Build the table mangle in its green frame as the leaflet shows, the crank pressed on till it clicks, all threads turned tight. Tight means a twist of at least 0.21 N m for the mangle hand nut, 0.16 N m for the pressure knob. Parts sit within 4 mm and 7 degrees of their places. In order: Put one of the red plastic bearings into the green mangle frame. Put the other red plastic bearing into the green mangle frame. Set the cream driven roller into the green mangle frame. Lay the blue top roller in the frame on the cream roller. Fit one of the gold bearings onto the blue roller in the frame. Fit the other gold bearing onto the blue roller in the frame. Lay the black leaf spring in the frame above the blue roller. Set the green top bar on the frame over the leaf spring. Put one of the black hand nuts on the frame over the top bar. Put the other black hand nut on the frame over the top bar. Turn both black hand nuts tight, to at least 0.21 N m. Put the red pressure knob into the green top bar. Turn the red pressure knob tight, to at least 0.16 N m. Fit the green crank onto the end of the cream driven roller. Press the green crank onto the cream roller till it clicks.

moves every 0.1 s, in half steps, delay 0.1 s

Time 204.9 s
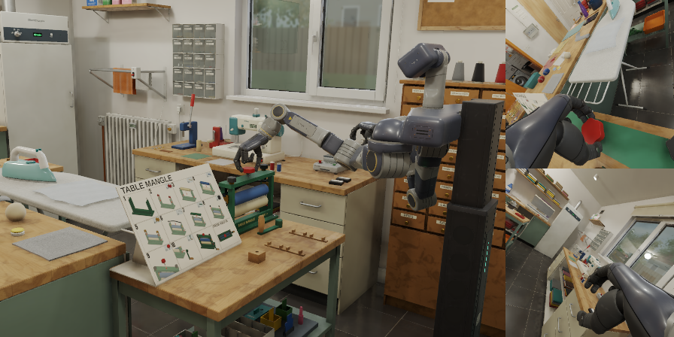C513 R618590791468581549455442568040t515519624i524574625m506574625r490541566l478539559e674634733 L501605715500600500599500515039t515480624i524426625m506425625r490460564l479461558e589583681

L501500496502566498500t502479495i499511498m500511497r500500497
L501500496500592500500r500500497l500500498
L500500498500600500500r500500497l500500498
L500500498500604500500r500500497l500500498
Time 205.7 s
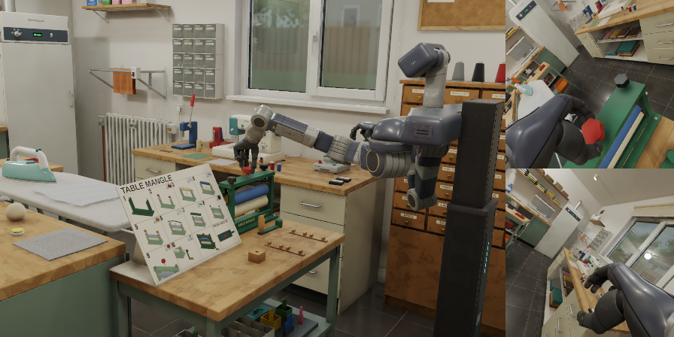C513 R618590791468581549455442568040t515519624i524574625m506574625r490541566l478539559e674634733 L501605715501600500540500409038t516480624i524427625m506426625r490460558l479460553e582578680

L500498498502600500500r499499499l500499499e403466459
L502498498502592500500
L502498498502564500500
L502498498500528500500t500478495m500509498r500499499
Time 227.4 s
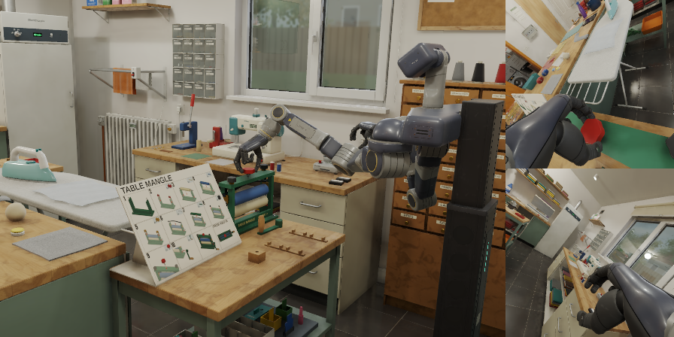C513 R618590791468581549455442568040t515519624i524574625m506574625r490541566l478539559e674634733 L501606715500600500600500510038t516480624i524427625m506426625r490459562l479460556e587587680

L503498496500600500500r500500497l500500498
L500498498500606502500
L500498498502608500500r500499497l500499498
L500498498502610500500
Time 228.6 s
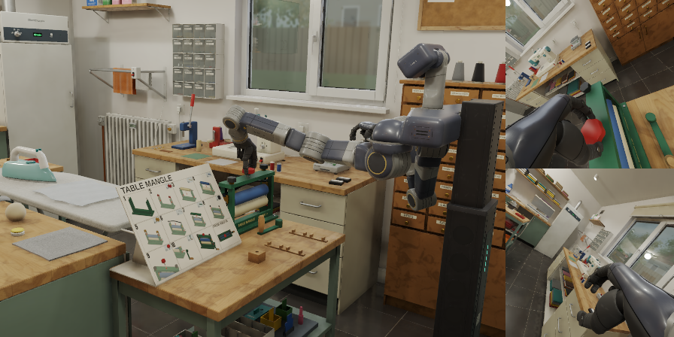C513 R617590791468581549455442568040t515519624i524574625m506574625r490541566l478539559e674634734 L501606715500600500465501406038t517481624i524428625m506427625r490458556l478458551e557575668

hold
Lt499485497i499506499m500506498
L502498498500496500500t500497500i500501500m500502500
L502498498500492500500t500501500i500499500m500499500
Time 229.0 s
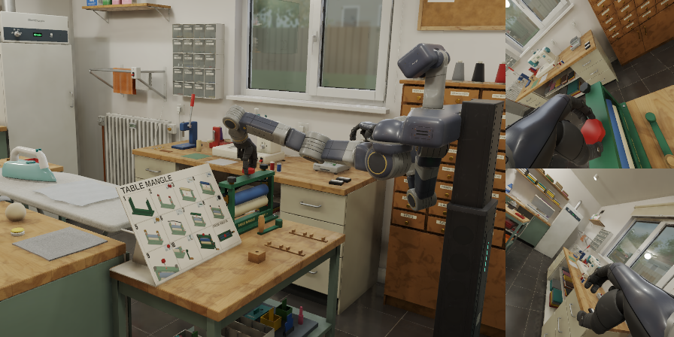C513 R618590791468581549455442568040t515519624i524574625m506574625r490541566l478539559e674634734 L501606715500600501465501406039t516481624i524427625m506427625r490457555l478458550e557575668

L502500500498486500500t500502500i500498500m500498500
L500500498498472500500t501503500i500496500m500496500e524508516
L500500498500440500500t501504500i500494500m500494500r500501501l500500501
L502500498500412500500t500504500r500501502l500501503
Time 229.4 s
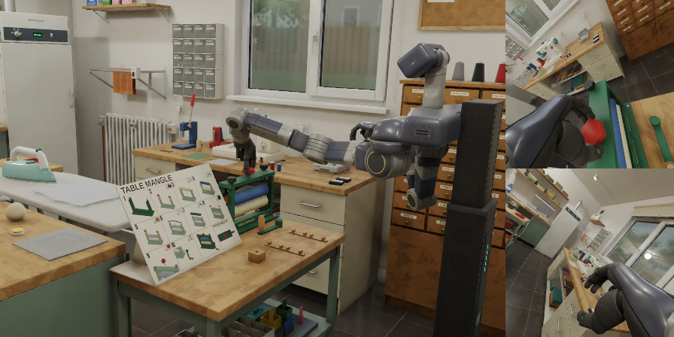C513 R618590791468581549455442568040t515519624i524574625m506574625r490541566l478539559e674634733 L501605715500600500482500402045t516484625i524424625m506424625r490457555l478458550e560576670

L505500497498400500500t499502500r500501505l501503504e589534538
L503498496500408500500r500501504l501501504
L501498496500444500500t499500500i500499500r500501507
Lr500501505l500500502
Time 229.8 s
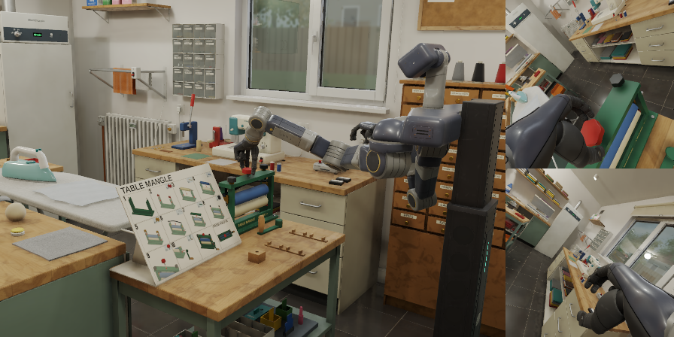C513 R618590791468581549455442568040t515519624i524574625m506574625r490541566l478539559e674634733 L501606716500600501547501412052t516487625i524421625m506420625r490459560l478460555e578584678

Lr500501505l500500502
Lr500500502
Lt500495500i500505500m500505500l501501503
Lt500492500i500508500m500508500r500500501
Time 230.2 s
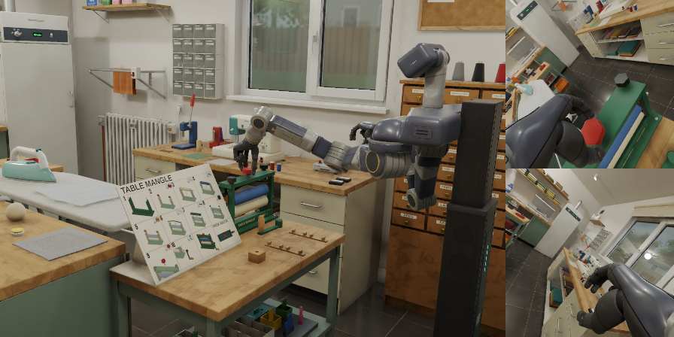C513 R617590791468581549455442568040t515519624i524574625m506574625r490541566l478539559e674634733 L501606715501600500550500413052t515487625i524420625m506420625r490460566l478460557e580584679

Lt500493499i499503499m500503499r500500499
Lt500498500i500503500m500503500r500500501
Lt500498500
Lt500490499i500506500m500507499r500500498l500499499
Lt501481496i499509498m500510497l501500497
Lt501478495i499510498m500510497r500500497
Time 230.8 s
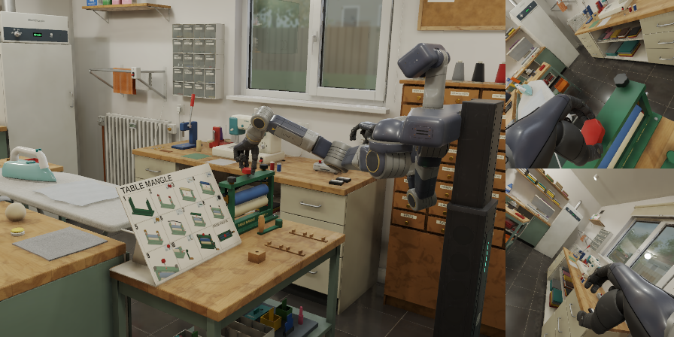C513 R618590791468581549455442568040t515519624i524574625m506574625r490541566l478539559e674634733 L501606715501600500550500413041t515482625i524426625m506426626r490460566l479461559e580584679

L501498496500508500500t502477495i499511498m499511497r500500497l501500497
L500498498500538500500r500500497
L500498498500568500500r500500497l500500498
L500498498502582500500r500500497l500500498
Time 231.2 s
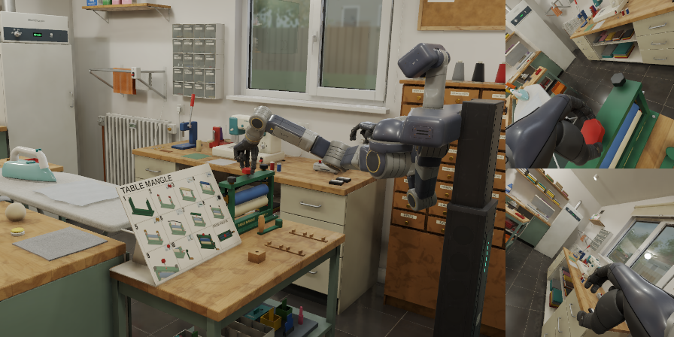C513 R618590791468581549455442568040t515519624i524574625m506574625r490541566l478539559e674634733 L501606715501600500539499408038t516481624i524428625m506427625r490460562l479461555e577583678

L500498498502584500500e424464466
L502498498502584500500t496478494m501509497r500499497l500499498
L503498496502576500500
L505498497502548500500t491478494l500499498
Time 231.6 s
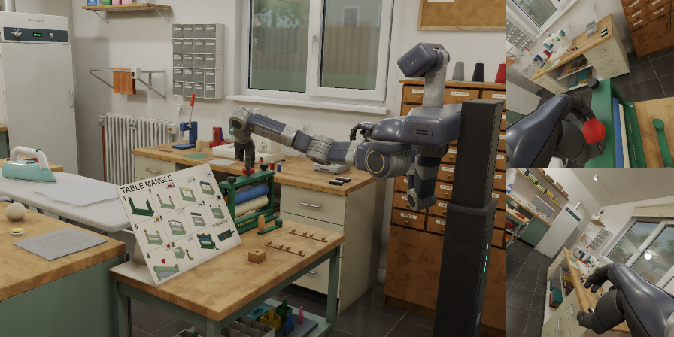C513 R617590791468581549455442568040t515519624i524574625m506574625r490541566l478539559e674634733 L501606715500600500479500402037t522480625i524428625m505429625r490460559l479460553e561576671

L503498496r500499499
Lt488480495i499511498l500499499
hold
Lt491485496i499508498m501507498
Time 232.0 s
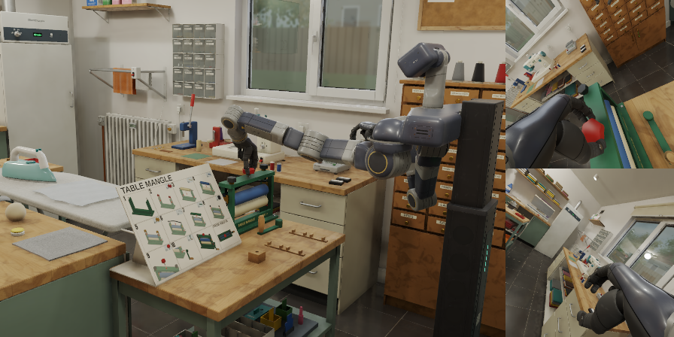C513 R618590791468581549455442568040t515519624i524574625m506574625r490541566l478539559e674634733 L501606715500600500459500409036t523479624i524428625m505428625r490459557l478459551e555574667

Lt496495499i500502499m500502499
Lt500501500i500499500m500499500l500501500
Lt500502500i500497500m500498500
Lt500503500i500496500m500497500
Lt499503500i500496500m500496500
Lt495507500i500493500m500493500r500502503l501501502
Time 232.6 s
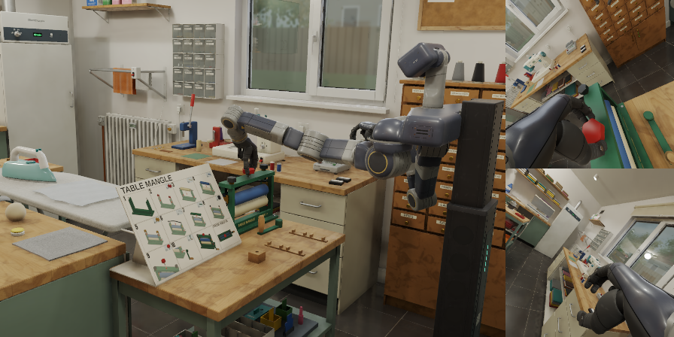C513 R618590791468581549455442568040t515519624i524574625m506574625r490541566l478539559e674634733 L501606715500600500459500409041t524482624i524425625m505426625r490459557l478460551e555573667

Lt494505500i500495500m501494500r500501506l501501505
Lt494503500
Lt496501500r500500503
L503496496r500500502l500500502
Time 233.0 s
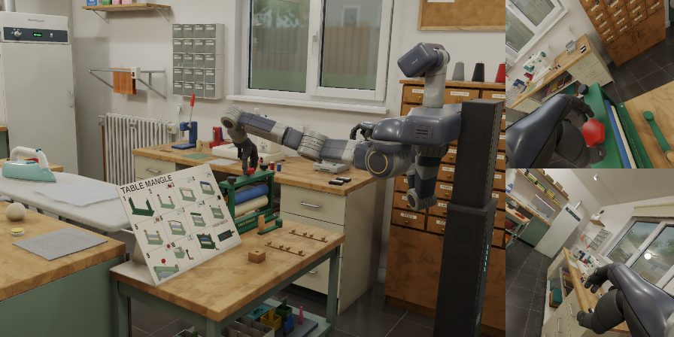C513 R618590791468581549455442568040t515519624i524574625m506574625r490541566l478539559e674634733 L501606715500600500459500409053t518488624i524419625m506419625r490460562l479461555e555573667

L500486498t498500500r500500502
L500472498l500500502
L501460496r500500502
L501458496l500500502
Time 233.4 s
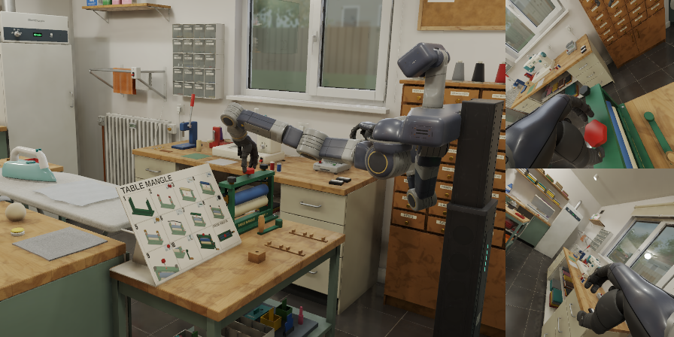C513 R618590791468581549455442568040t515519624i524574625m506574625r490541566l478539559e674634733 L501603716500600500459500409054t515488624i524419625m506419625r491460564l479461558e554571666

L501472496
hold
L503498496
hold
